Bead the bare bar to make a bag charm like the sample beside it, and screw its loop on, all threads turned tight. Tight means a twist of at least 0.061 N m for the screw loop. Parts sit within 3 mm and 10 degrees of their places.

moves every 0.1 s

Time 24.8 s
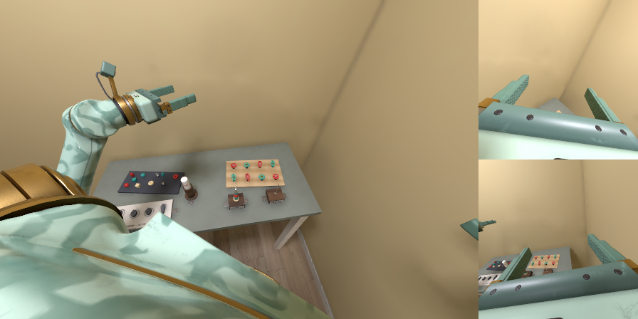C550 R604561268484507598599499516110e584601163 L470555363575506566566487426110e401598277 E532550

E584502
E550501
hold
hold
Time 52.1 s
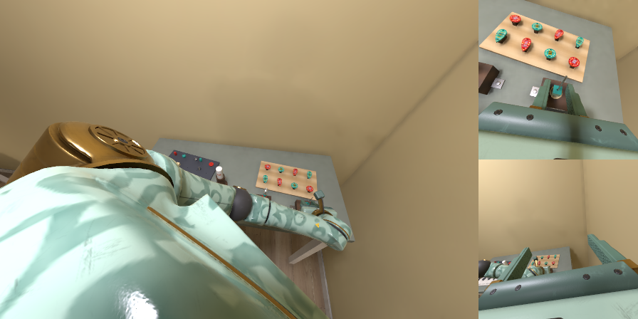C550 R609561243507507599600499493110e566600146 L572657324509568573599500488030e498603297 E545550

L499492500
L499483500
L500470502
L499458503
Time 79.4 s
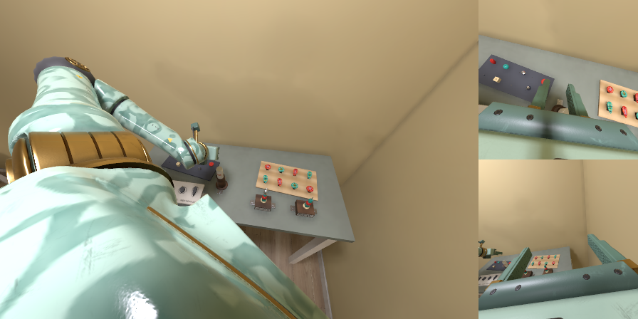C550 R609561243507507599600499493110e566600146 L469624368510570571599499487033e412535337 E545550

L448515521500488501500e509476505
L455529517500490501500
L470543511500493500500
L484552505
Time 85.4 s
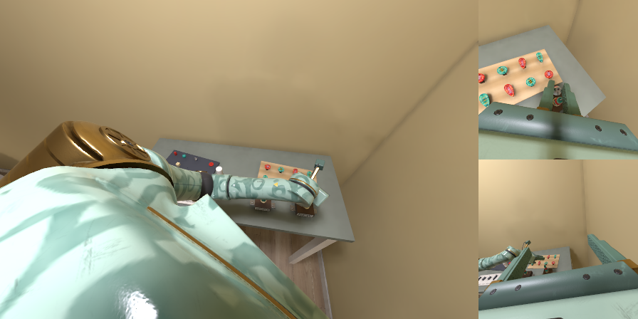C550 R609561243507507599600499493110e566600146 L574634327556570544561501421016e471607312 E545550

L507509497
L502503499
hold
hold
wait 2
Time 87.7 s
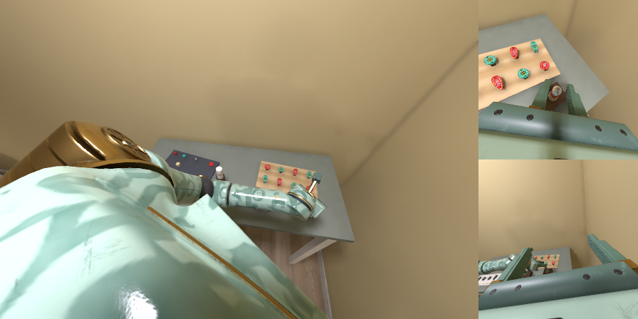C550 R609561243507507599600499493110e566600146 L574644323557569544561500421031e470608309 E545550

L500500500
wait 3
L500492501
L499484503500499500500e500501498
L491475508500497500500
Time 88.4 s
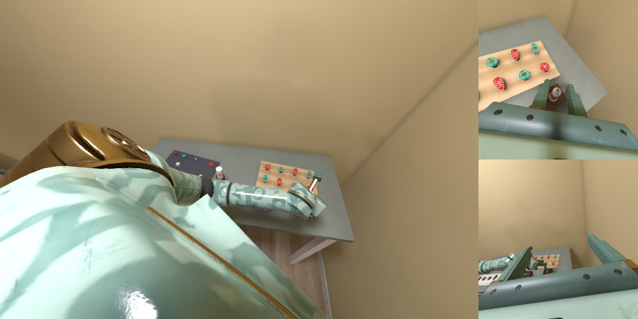C550 R609561243507507599600499493110e566600146 L574640323557569544561500421031e471608309 E545550

L479471514500495500500
L465479521500493500500
L454491526499491501500
L448498527498490502500
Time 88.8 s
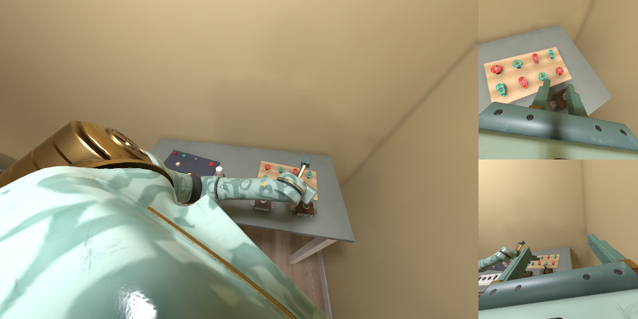C550 R609561243507507599600499493110e566600146 L560632331552570549568500427031e460608312 E545550

L448500527498490502500
L448501527498490503500
L448501527497490503500
L447501527496489504500e462487505
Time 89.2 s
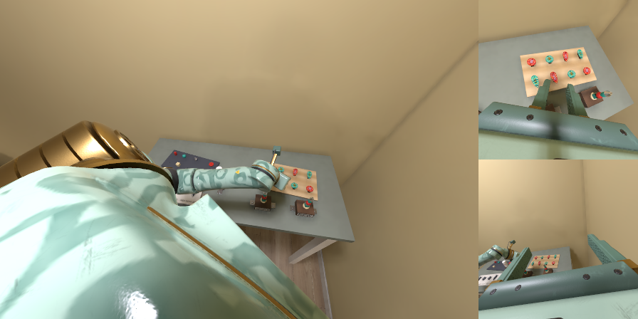C550 R609561243507507599600499493110e566600146 L535632344541574553579499439031e439602315 E545550

L447501527495489504500e463484505
L448501527495490504500e463480507
L448500526494490504500
L448501526493489504500
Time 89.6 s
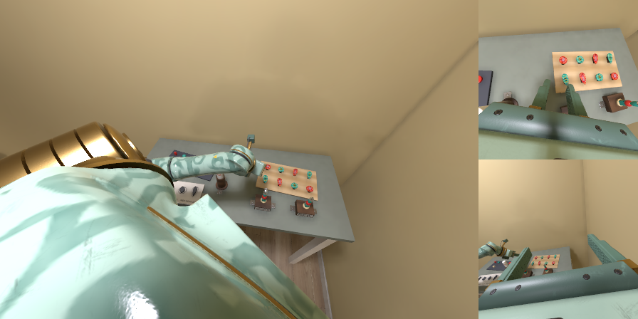C550 R609561243507507599600499493110e566600146 L516632354531580552587499450031e427595318 E545550

L448501526492488504500
L449501526491487504500e470468509
L449502526490487503500e473466508
L449506525489486502500e476466506
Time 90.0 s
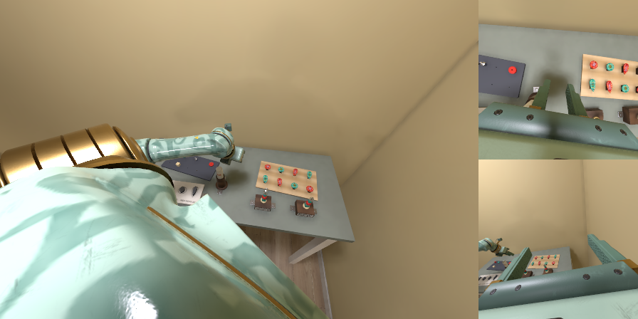C550 R609561243507507599600499493110e566600146 L494633365518587545594498467031e413581322 E545550

L450510525488485502497e481470505
L452515524488485502500e487478503
L454520523488485501500e492486501
L455525522488485501500e497494500
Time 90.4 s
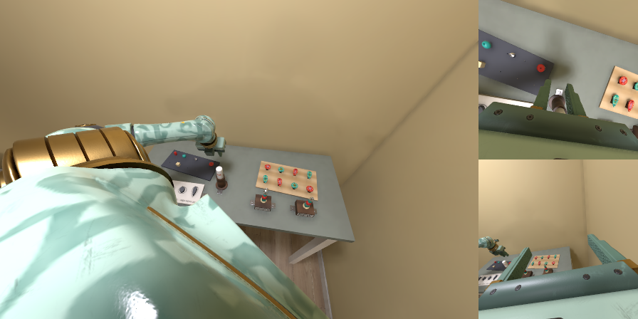C550 R609561243507507599600499493110e566600146 L473639376508595531599495489028e407571323 E545550

L456528522488485501500e503502502
L458529522488485501500e508509503
L459529521488485501500e513513505
L461527519488485502500e517516505
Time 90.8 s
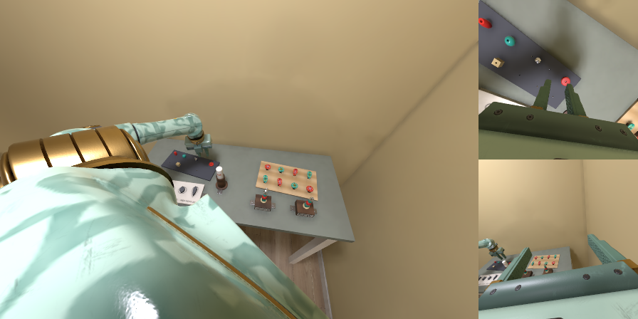C550 R609561243507507599600499493110e566600146 L455652385503599514599496513028e410574324 E545550

L464524517489484501500
L474518512491483501500
L484511507494481501500
L492505504498471501500
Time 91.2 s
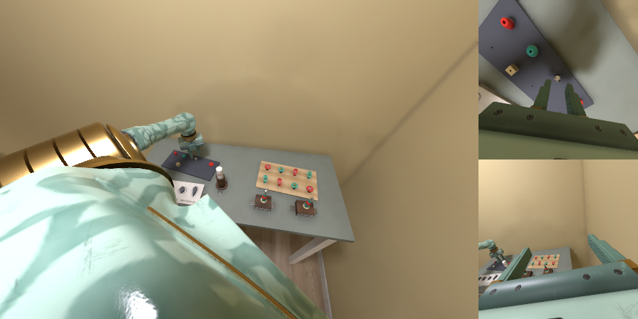C550 R609561243507507599600499493110e566600146 L443660391501600500593499538028e418579327 E545550

L497502501500462501500
L499500500501458501500
L500499500500460500500
L500499500500474500500
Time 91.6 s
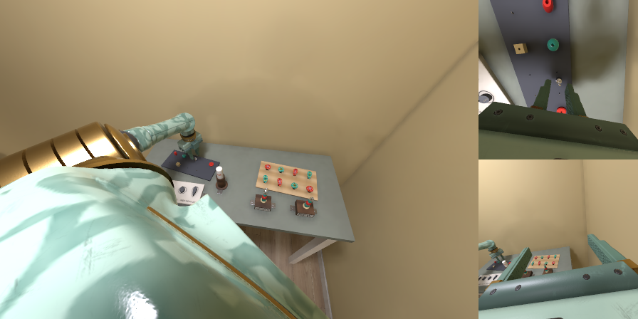C550 R609561243507507599600499493110e566600146 L442660391501600500556500583028e418580327 E545550

hold
hold
hold
hold
L500501500500502500500
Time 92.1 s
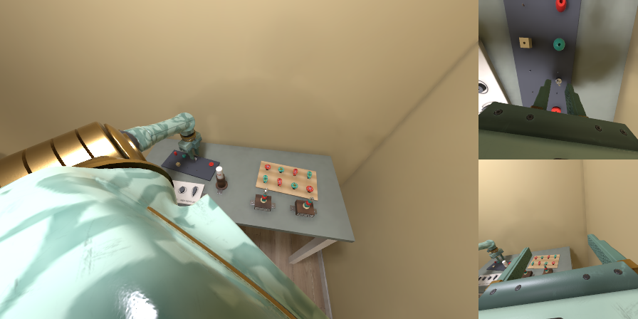C550 R609561243507507599600499493110e566600146 L442660391500600500549500587028e418580327 E545550

L501502500500505500500
L501505500500507500500
L501508500500507501500
L500513500
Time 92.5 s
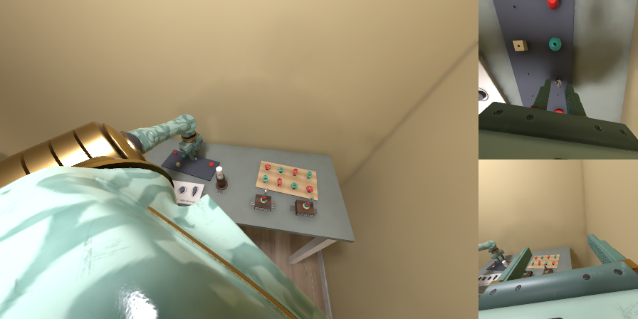C550 R609561243507507599600499493110e566600146 L443663391500600500557500582028e420581327 E545550

L500515500
L500513500
L500508500
hold
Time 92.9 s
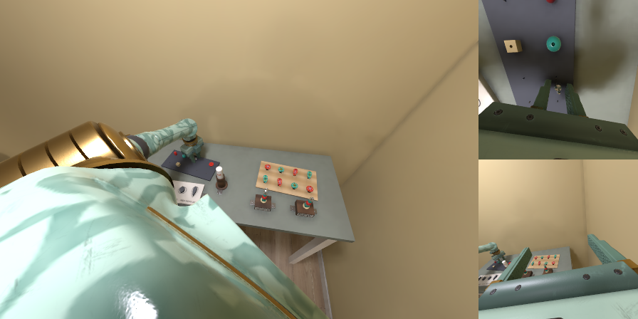C550 R609561243507507599600499493110e566600146 L443668391499600500557501582028e424584327 E545550

L500501500
L500500500501501500471
hold
L500499500500500500500
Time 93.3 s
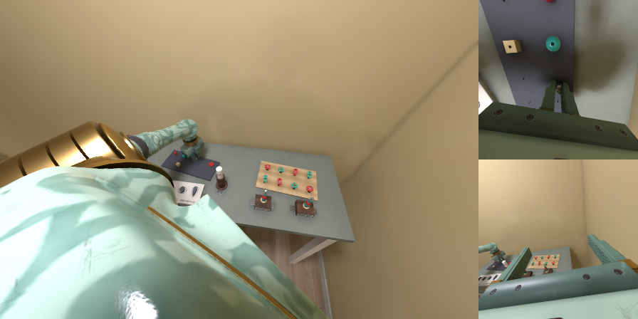C550 R609561243507507599600499493110e566600146 L443668391500600500558500582012e423584327 E545550

hold
hold
hold
L500493499
L501486499
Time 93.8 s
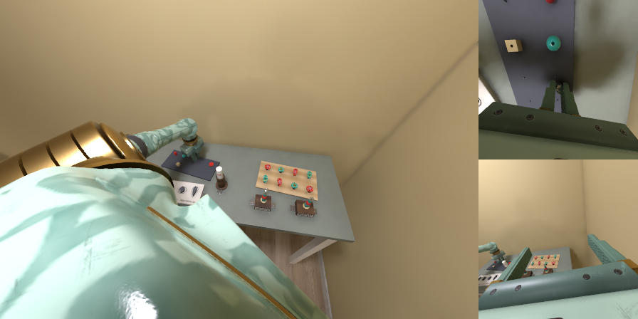C550 R609561243507507599600499493110e566600146 L443666391499600500557500582012e423584327 E545550

L506476497
L516469494
L531473488
L545481484500499499500
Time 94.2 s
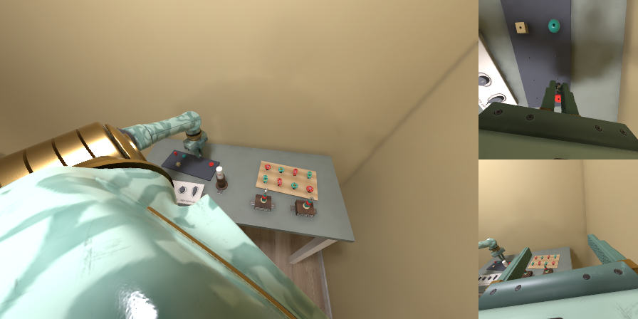C550 R609561243507507599600499493110e566600146 L452655388499600501557500582012e417578328 E545550

L552485483500498499500
L554486484499497499500
L555487485499497500500
L555487485500496500500e526514506
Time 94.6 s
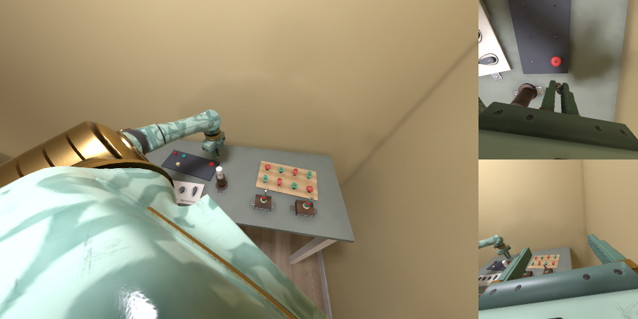C550 R609561243507507599600499493110e566600146 L475649381499600500554500584012e423581330 E545550

L554487485500496500500e528514505
L553487484500496499500e530512506
L553487482500496499500e532511506
L552487480500496500500
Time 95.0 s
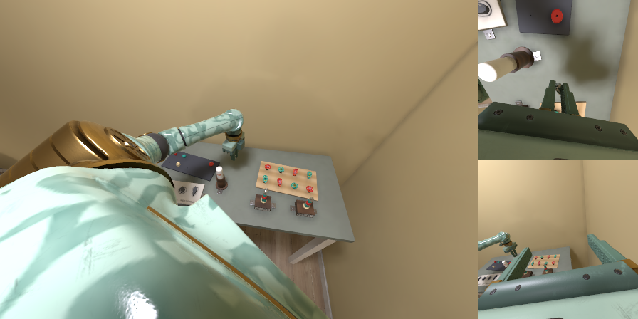C550 R609561243507507599600499493110e566600146 L498644373500600501548500588012e436586332 E545550

L551487479500496500500
L550487477499496500500
L550488474499496499500
L549489473500496499500
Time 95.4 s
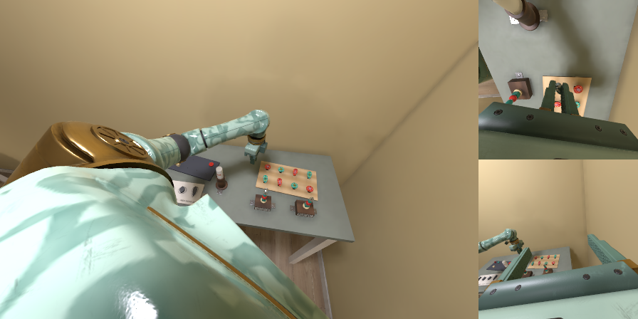C550 R609561243507507599600499493110e566600146 L520639363500600500543500590012e451589334 E545550

L547491470500496499500e538507497
L546493468500496500500e539507494
L545496466500496500500e539505492
L545498465500496499500e539504490
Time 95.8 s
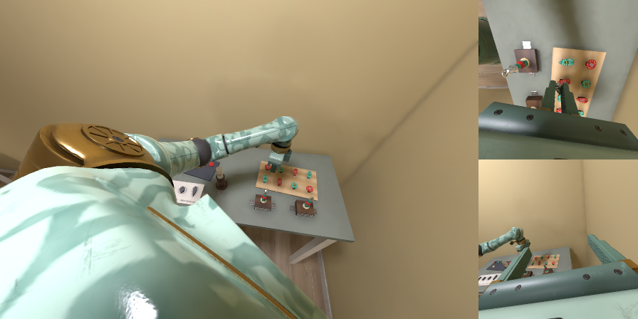C550 R609561243507507599600499493110e566600146 L542636347500600500537500593012e472592331 E545550

L544499464500497499500e539503488
L543499464500497500500e540502486
L544499464500496500500e541500483
L544500464500496499500
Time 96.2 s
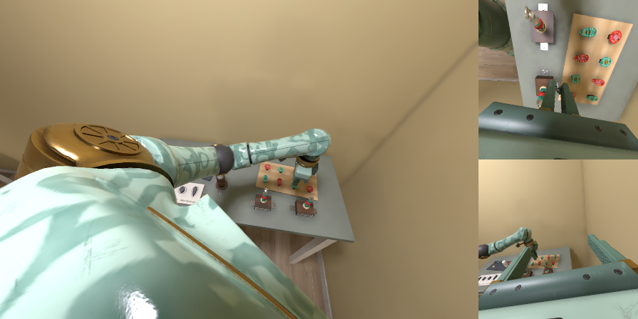C550 R609561243507507599600499493110e566600146 L559636334500600500532500595012e485592326 E545550

L542499466500496499500
L538499470500496499500
L529499479500496499500
L519500487500496499500
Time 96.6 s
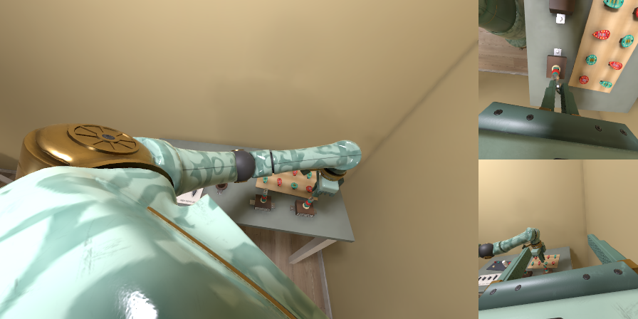C550 R609562243507507599600499493110e566600146 L574636323500600500527500596012e500589319 E545550

L509500494
hold
hold
hold
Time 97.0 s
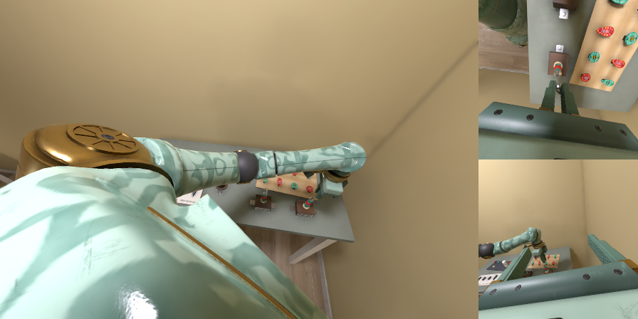C550 R609561243507507599600499493110e566600146 L575636322501600500525500597012e502589317 E545550

hold
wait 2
L497502500
L494504500499500501500
L492505500
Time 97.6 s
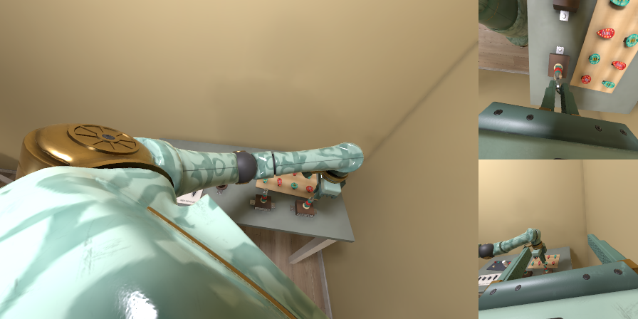C550 R609561243507507599600499493110e566600146 L574637322500600499525501597012e502589317 E545550

L493505500500500500500
L496504500
L498503500
hold
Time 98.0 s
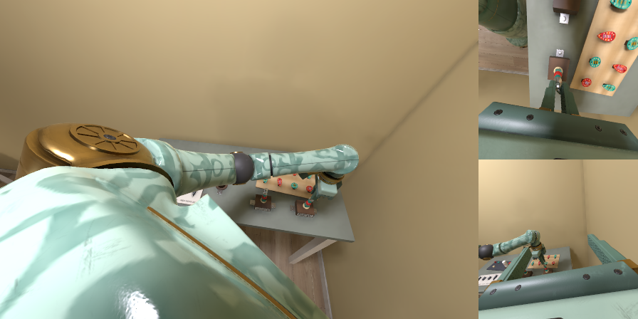C550 R609561243507507599600499493110e566600146 L572639322500600500525500597012e500591317 E545550

hold
hold
L500501499
L500502499
L500503499
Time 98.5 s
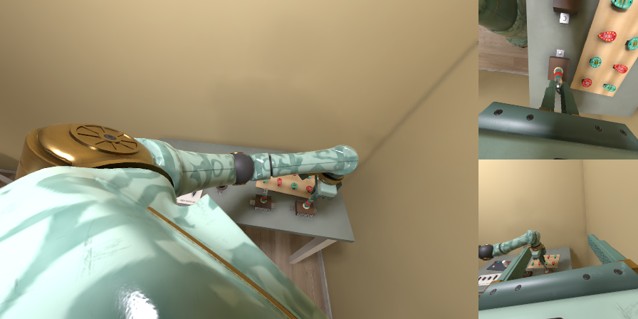C550 R609561243507507599600499493110e566600146 L572640322500600500525500597012e500591317 E545550

L500503500
L500503500
L500502500
L500501500500500499500
